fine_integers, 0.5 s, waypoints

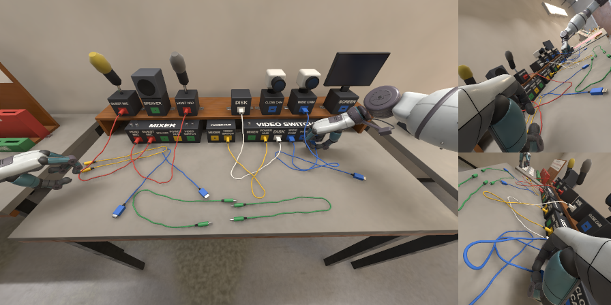R 723 -359 34, 7 4 -100, 25 97 6, 0, tips 24 46 134, 28 66 136, 9 54 87. L 550 510 67, 32 -39 -87, -54 68 -50, 9, tips 24 -37 133, 26 -79 136, 8 -54 93. Base. Head 0 45. Camera 247 0 480, 71 0 -71, 0 -100 0
72313,-35949,3448,3862,30551,797,0,2409,4592,13362,2799,6561,13619,880,5389,8686,54999,51027,6712,-9465,27149,-7276,890,2377,-3729,13349,2610,-7932,13557,832,-5388,9296,0,0,0,4,7849

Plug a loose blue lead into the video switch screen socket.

73452,-34455,3274,2561,30576,940,0,2470,4958,13204,2864,6152,13411,882,5389,8673,55005,51045,6694,-9465,27146,-7288,889,2378,-3689,13367,2564,-7929,13557,799,-5405,9225,14,-1,-2,7,7847
